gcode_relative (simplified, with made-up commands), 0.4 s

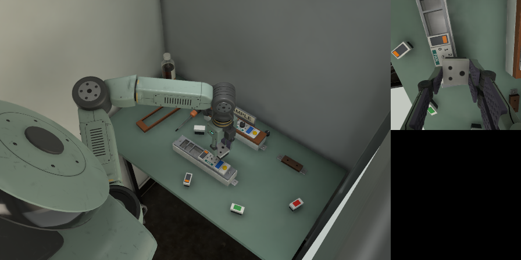R 665 22 116, 1 0 -100, 99 -16 1, 41. Base. Camera 94 -374 1130, 45 40 -80, 65 -76 -1

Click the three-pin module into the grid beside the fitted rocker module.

G91 G1 X-22.4 Y70.6 Z-6.6 A0.0 B0.1 C9.3 S30.4
